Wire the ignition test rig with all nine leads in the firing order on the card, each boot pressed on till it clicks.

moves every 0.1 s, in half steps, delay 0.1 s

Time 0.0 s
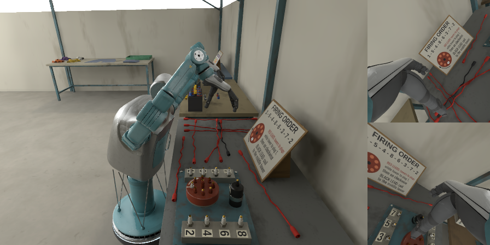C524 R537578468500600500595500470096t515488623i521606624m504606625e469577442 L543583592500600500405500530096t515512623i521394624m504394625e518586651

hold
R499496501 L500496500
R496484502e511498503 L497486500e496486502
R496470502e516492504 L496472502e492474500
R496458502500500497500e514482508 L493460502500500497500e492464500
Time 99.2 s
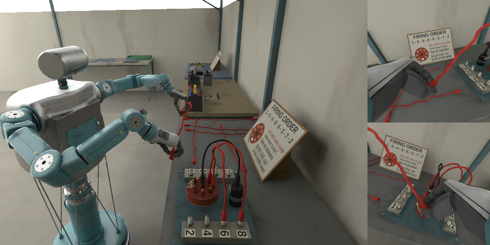C524 R487609435509589546598500481012t515534624i522562626m504561625e398597390 L495609543508580441401500487013t515467624i522440626m504439625e418590619

R515430461535508492500 L501430415464490494500
R516432463535508492500e493486490 L502432414464490494500
R516436466535506492500 L499436411466490492500
R515436470535506489500 L500438409464490491500
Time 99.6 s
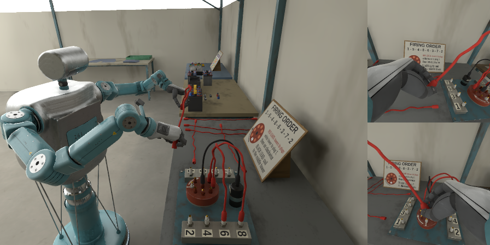C524 R491593427516573566597500476012t515534624i522562626m504561625e397594389 L496594525516562423402500479013t515467624i522440626m504439625e429601608

R512440476535506489500 L500442409463490490500
R512446481537508491500 L500446412461490488500
R510452490538508489500 L501452418463490490500
R507462501536506488500 L501462426463490490500
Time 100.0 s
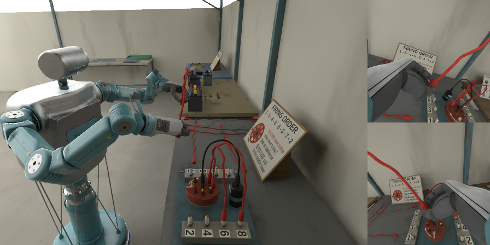C524 R494580423524552582596500472012t515534624i522562626m504561625e397595389 L496581505526538411404500472013t515467624i522440626m504439625e440610592

R505472510534506488500 L500474436464490488500
R503486517531506491500 L499488449469492490500
R501496520524504492500 L499498463476494491500
R499502513513502495500 L499502480487496493500
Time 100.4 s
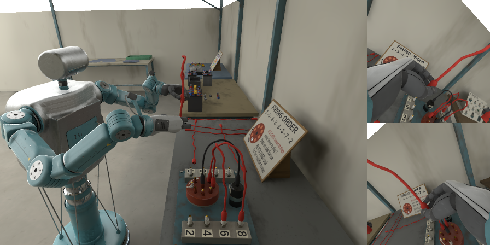C524 R495574426531530590595500467012t515534624i522562626m504561625e396602390 L496575493534514407406500466013t515467624i522440626m504439625e442619580

hold
R500500500
hold
L500500500 B502500499
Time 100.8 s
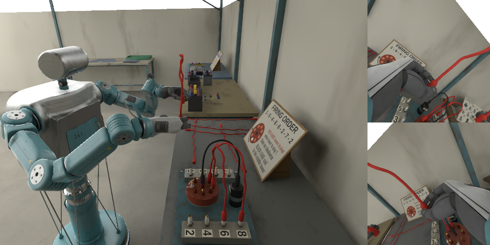C524 R495574427532526591594500467012t515534624i522562626m504561625e396603390 L496575491535510407406500465013t515467624i522440626m504439625e442620578

B512498497
B527495493
R507504496501500501500 B541493489
B549491487
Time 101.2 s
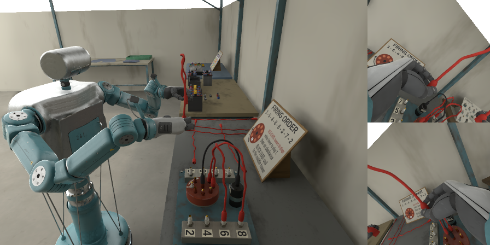C524 R502574419534526590594500465012t515534624i522562626m504561625e403603384 L505575483533510406406501467013t515467624i522440626m504439625e453620571

Lt503479492m501509496 B549491487
Rt504516494m500496499 B540492489
R496498502 B526495492
hold
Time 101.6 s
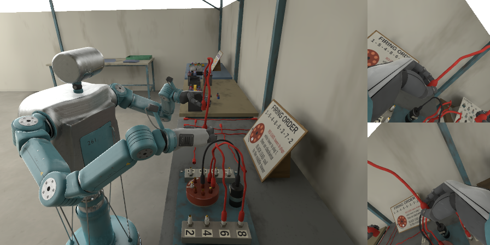C524 R516575404536526589593501462012t515534624i522562626m504561625e414603373 L521575468530511405405500470013t516467624i522440626m505439625e471620559

hold
B500500500
hold
hold
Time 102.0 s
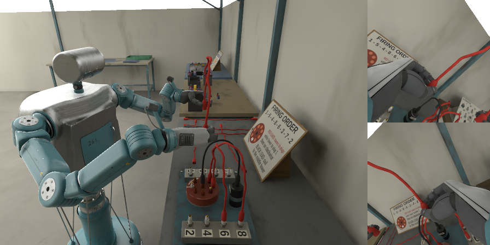C524 R516574404537526589592500462012t515534624i522562626m504561625e414603372 L520575468530510405405500470013t516467624i522440626m505439625e471620558

hold
hold
hold
hold
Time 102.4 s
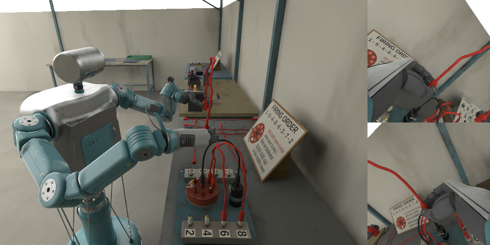C524 R516574404537526589592500462012t515534624i522562626m504561625e414603372 L520575468530510405405500470013t516467624i522440626m505439625e471620558

hold
hold
hold
hold
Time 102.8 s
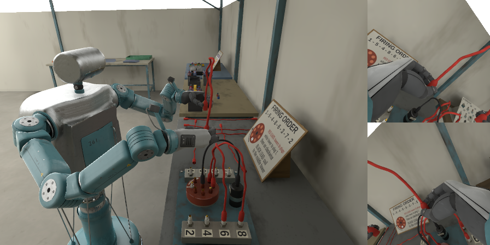C524 R516574404537526589592500462012t515534624i522562626m504561625e415603372 L520575468530511405405500470013t516467624i522440626m505439625e471620558

hold
hold
R500516494497500497500 L500518497504500498500
R503538489494500492500 L501540496508500497500
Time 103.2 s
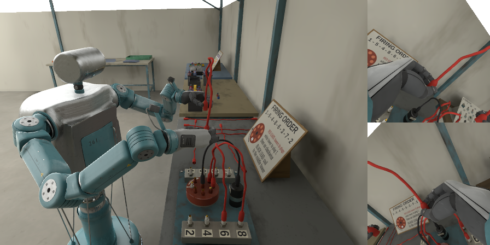C524 R516575404537527589592499462012t515534624i522562626m504561625e414604372 L520576468530511405405501470013t516467624i522440626m505439625e471621558

R505570486494500492500 L501570493513500495500
R504592487494500492500 L501592493513500495500e468534522
R501606493 L501608496511500497500
R500610497t503517495i498488496m501495498 L501612499
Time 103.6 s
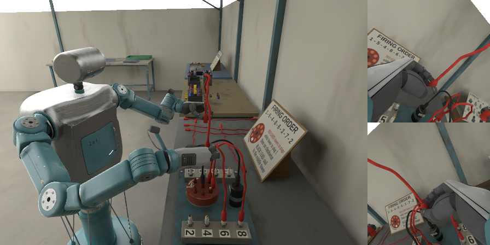C524 R516593401538528588592493462012t515534624i522562626m504561625e410614374 L521594467530519407405507470013t516467624i522440626m505439625e464628562

R500612500t503519494i498486495 L499612499
R500610503t503516495i499488496m500496498 L500612500e445546511
R504600507t503517494i499488496 L500612500e448542508
R506584514t503516495 L500610500e446542501
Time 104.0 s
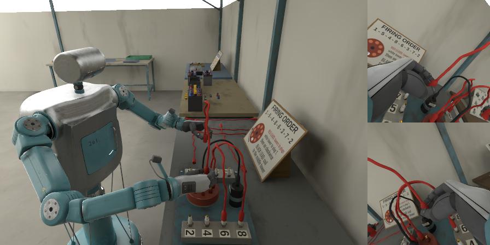C524 R517616402538528588592493462012t515534624i521562626m504560625e407625378 L521618467530519407405507470013t516467624i522440626m505439625e453638565

R512560528t503518494i499487496m500495499 L500602500e449540493
R515538539t502516495i500488496m501496499 L500586500e456532491
R520526546 L500560500
R521522548500502500500i499488496 L500534500
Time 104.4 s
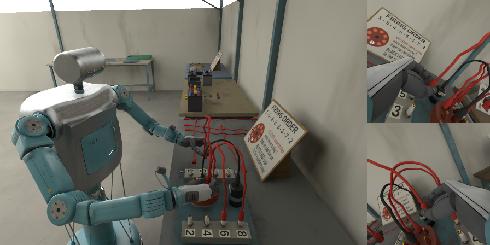C524 R520626409538528588592493462012t515534624i522562626m504560625e408629384 L521636467530519407405507470013t516467624i522440626m505439625e444645563

R520520546 L500516500
R518520545
R515514536
R511510524
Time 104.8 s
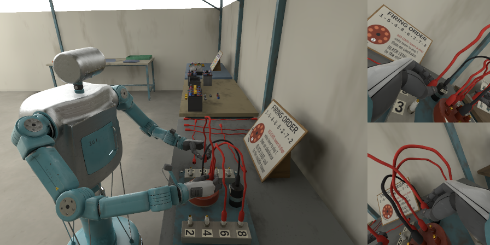C524 R524630418539528588592493462012t515534624i521562626m505560625e411630389 L521638467530519407405507470012t516467624i522440626m505439625e443646563

R505506513
hold
hold
hold
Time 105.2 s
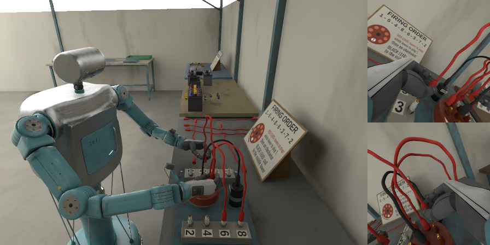C524 R524630420539528588592493461012t515534624i521562626m505560625e412631390 L521638467530519407405507470012t516467624i522440626m505439625e443646563

hold
hold
L500498500
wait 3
R496510504497500500500 L497512503
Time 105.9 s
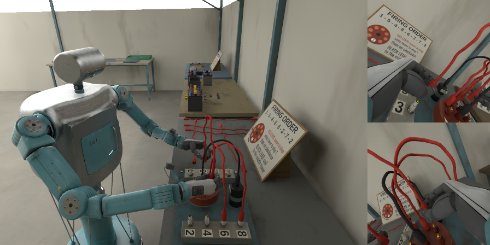C524 R524630420539528588592493461012t515534624i521562626m505560625e412631390 L521638467530519407405507470012t516467624i522440626m505439625e443646563

R492522509494500500500 L496524507499500501500
R492532512493500502500 L497536509497500503500
R492536512494500500500 L499540507496500502500
R493534507 L499538504
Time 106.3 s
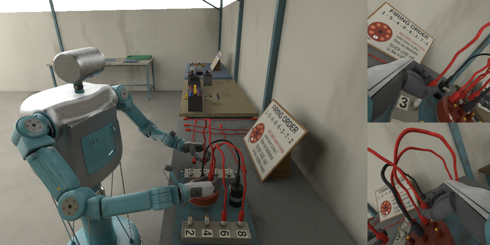C524 R523636422539532586592491462012t515534624i521562626m505560625e410633391 L520644468530518406405505470012t516467624i522440626m505439625e438648562

R497526503499500499500 L499530501
R500520500 L499520501
R500514500 L500512500
R500508500 L500506500
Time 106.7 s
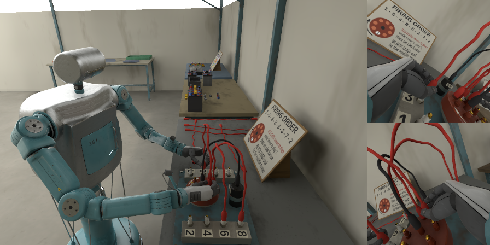C524 R522641422539532586592490462012t515534624i521562626m505561626e409635392 L520649468530517406405505470012t516467624i522440626m505439625e435650560

Ri500489497
R500502500t504518494i499488496m500494497
Rt503516495i499489497m500495498
hold
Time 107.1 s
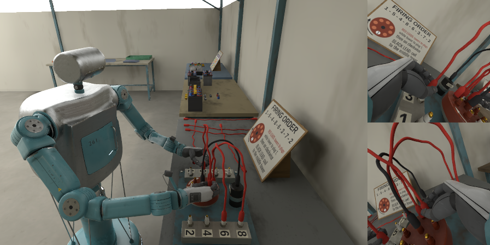C524 R522641422539532586592490462012t515534624i521562626m505561625e409635393 L520649468530517406405505470012t517467624i522440626m505440624e435650560

Rt503516494i499488496
R500504500499500499500t504523491i499483494m500492496 L500504500501500499500t502475490i498517493m500509495
R500510500t505526489i499481493m500491496 L500512500501500496500t502474490i498518493m500510495
R500520500498500496500 L500520500503500494500
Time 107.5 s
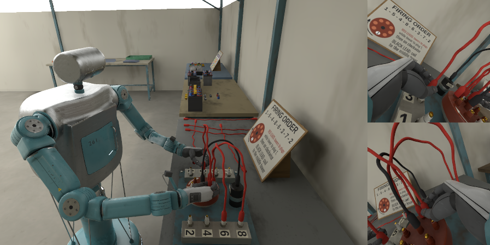C524 R522641422540532586592489462012t515535624i521562626m504561625e409635393 L520650469531517406405507470012t517467624i520440626m505440624e434651560

R500528500497500494500 L501526499503500494500t501474490m500509496
R499532501497500494500 L501530499503500494500
R499530501496500496500 L499534499504500496500t499474490
R499530501t501524490i498480492 L499532499
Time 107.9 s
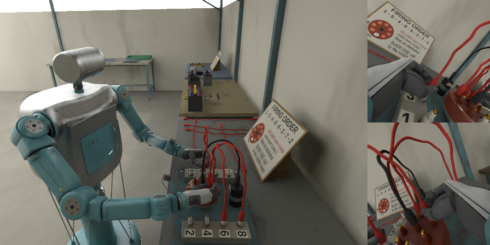C524 R522644422542531585591483462011t518536624i522563626m504561625e409636396 L520652469531516406405512471011t520466624i520439626m504441624e431653556

hold
R500520503 L500524500t498474489i500520492m500506498
hold
Rt499522491i500478492
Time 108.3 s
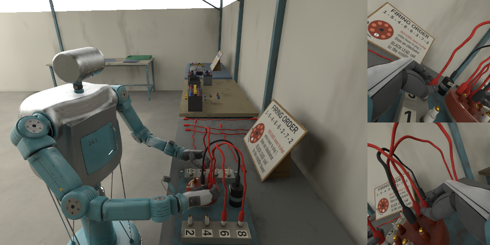C524 R522645422542531585591483462011t518537624i520564626m504561625e409637396 L520653469531516406405513471011t522466624i523439626m504441624e430653556

hold
R499516501 L501516499
R499506501 L501504499
R497496503t497522491e495496487 L501494499e515492514
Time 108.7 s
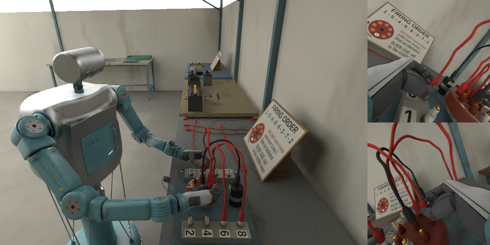C524 R522645422542532585591483462011t519536624i523564627m504560625e409637396 L520653469531517407405513471011t522466624i524439626m504441624e431653557

R497490503e497496486 L500490497e513492512
R499490501e498496493 L501488499e510494507
R499490501e501498499 Le506496503
Re500498500
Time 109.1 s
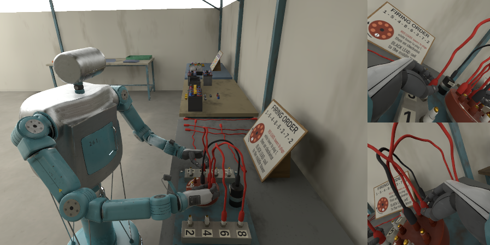C524 R522644422541533585591484462011t516535624i523562626m504560625e408636394 L520652469531518407405511471012t519467624i523440626m504441624e433652559

Lt501473489i497518493
hold
hold
hold
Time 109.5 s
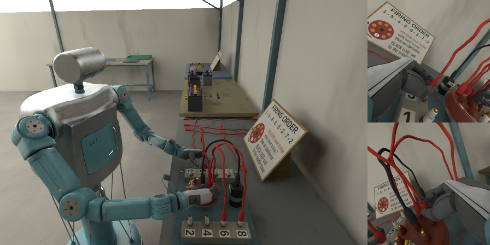C524 R522644422541533585591484462011t515535624i522562626m504560625e408636394 L520652468531518407405511471012t519467624i521439626m504441624e433652559

hold
R499496501t501520492i498485494m500493497 L497494500t501478492i499515494m500505498
R497498503t501508498i499494498m500497499 L496496502t500491497i500506498m500502499
Rt501500500i500501500m500501500 L496498502t500501500i500499500m500499500
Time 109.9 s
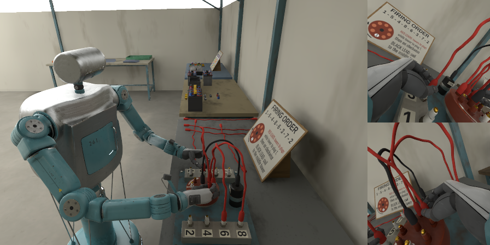C524 R522644422541532585591484462012t514534624i522562626m504560625e408636394 L520652469531518407405512471012t519467624i521439626m503440624e432652559

R496498502t500499500i501501500 L496498502499500499500i500499500
R493498496t500499500i501502500m500502500 L496496507t500502500i500499500m500499500
R493498487t501498500i500502500m500502500 L493494513t500502500i500499500m500498500
R488494475t501495500i500504500m500504500 L491492524t500505500i500495499m500495500
